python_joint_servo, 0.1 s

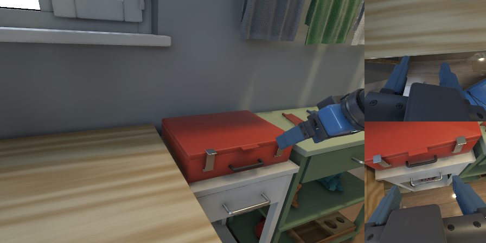R joints 26 3 128 -3 -89 3, 497 -428 894, 58 -33 -75, -50 -87 0, 94. L joints 3 -1 133 11 -97 -44, 498 197 880, 56 -16 -81, -62 -73 -29, 55. Torso joints 577. Base. Camera 447 63 1103, 57 -71 -41, -76 -64 5
right.servo_j([0.447, 0.052, 2.235, -0.049, -1.559, 0.053])
right.gripper.move(0.094)
left.servo_j([0.059, -0.016, 2.316, 0.198, -1.699, -0.767])
left.gripper.move(0.055)
torso.move(0.577)
base.move(0.000, 0.000, 0.000)

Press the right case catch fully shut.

finish()
